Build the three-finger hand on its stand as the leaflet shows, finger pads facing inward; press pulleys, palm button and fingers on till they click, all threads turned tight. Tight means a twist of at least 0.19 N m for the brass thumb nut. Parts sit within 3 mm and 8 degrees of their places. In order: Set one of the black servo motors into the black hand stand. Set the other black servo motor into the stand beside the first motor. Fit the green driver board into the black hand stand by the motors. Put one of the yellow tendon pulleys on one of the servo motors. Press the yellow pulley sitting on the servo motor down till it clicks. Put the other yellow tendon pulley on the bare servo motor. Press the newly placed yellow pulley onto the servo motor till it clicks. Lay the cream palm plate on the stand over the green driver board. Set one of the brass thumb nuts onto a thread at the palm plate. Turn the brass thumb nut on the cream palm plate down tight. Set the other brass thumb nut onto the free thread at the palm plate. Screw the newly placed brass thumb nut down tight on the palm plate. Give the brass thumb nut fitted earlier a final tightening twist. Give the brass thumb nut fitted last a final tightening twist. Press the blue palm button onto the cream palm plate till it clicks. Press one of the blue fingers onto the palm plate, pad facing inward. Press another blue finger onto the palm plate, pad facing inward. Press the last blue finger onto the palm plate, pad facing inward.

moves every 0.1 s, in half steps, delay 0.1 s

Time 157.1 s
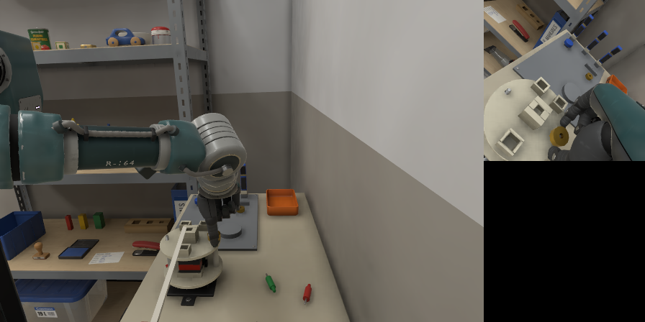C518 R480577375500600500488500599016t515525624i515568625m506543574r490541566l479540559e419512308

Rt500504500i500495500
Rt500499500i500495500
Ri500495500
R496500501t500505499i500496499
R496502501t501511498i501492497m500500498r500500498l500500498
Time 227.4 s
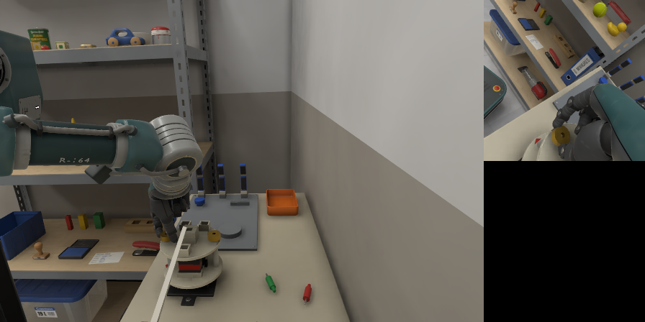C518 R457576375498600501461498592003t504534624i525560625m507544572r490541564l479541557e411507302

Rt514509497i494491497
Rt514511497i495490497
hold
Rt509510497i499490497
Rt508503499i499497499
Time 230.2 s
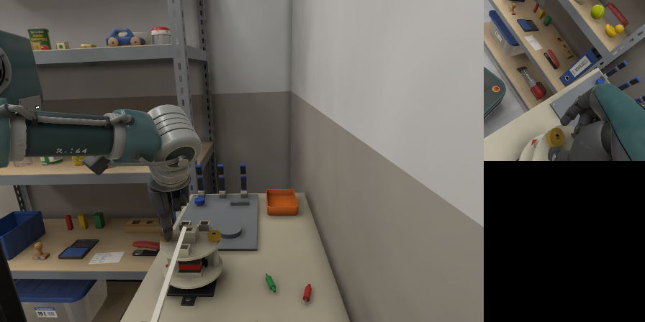C518 R457572375498600501462498592019t515523625i515570625m507544574r490541566l479539560e411506302

R498492502
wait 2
Rt500499500i500502501m499499501
Rt500492501i501510502m499500511
Rt500479502i503521502m498514535
Rt501473500i507528499m498537546
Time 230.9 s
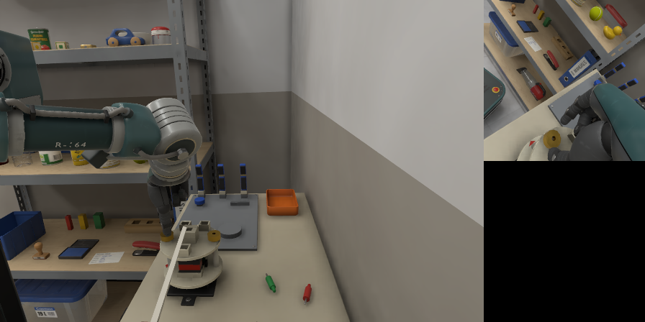C518 R457570375498600501462498592023t514521625i515574627m506543578r490541566l479539560e411505302

Rt501474497m498557536
Ri505513497m502542515
Rm502525501
Rm502511499
hold
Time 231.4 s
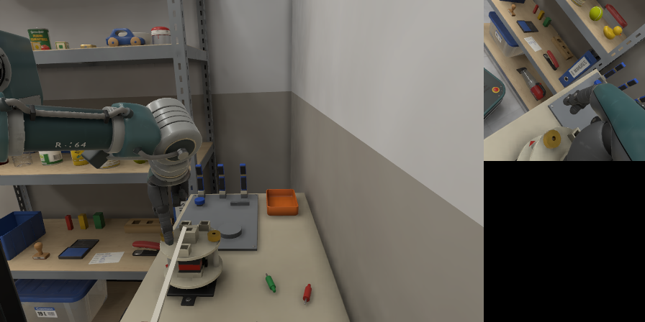C518 R457570375498600501462498592096t515489623i523604625m505598626r490541566l479539560e411505302

hold
hold
R504494501500502500500t500510501i500494501m500494500
R512492502t500516501i500489501m500488500
R516492500500506500500t500515501i501489500m500488500
R516496500500508500500t499512500i501493499m500488500
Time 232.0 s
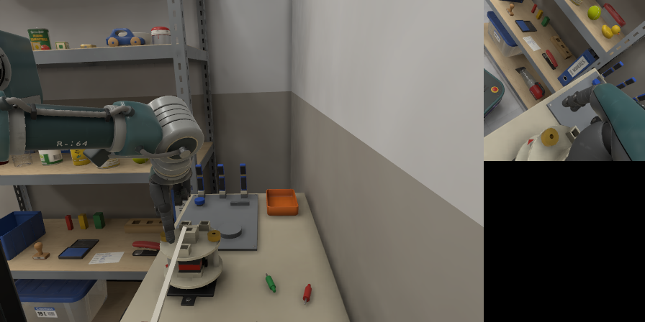C518 R458570375498600501463498593087t516497624i523598627m506600625r490541566l479539560e411506302

R518496501500510500500t499513500i500492499m500488500
R518498501498512500500t500514500i500489500m500488500
R518498501498512498500t500512500i500488500m500488500
R518498501500514498500t500509500i500488500m500488500
R518498501500514498500t500502500i500489500m500495500
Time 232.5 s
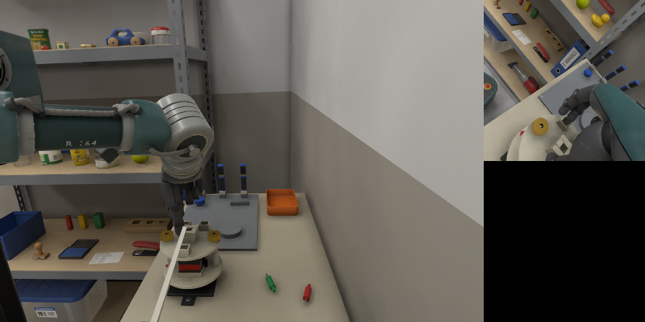C518 R464569375498600501471499596048t515518625i524582626m506580625r490541566l479539560e412506303

R516498500500514500500t500502500i500495500m500495500
R518498501500516498500t500499500i500499500m500499500
R518498501498516498500t501505499i500498499m500496499r500500498l500500499
R518500499498516500500t500501500i500499500m500499500r500499500l501500500
R518500501500514500500t500505499i500497499m500497499r500500499l500500499
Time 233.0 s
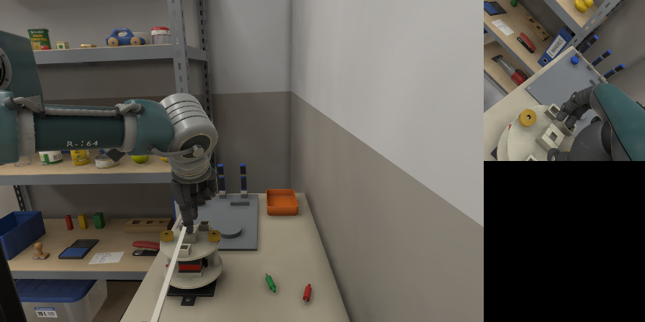C518 R469569375499600501485499599035t515522624i524572625m506572625r490541566l479539559e413507303

R518500501500514498500t500499500i500499500m500500501r500500501l500500501
R518502501498514498500
R516504500498514498500i500501501
R516504500500514500500
R516506500500512500500
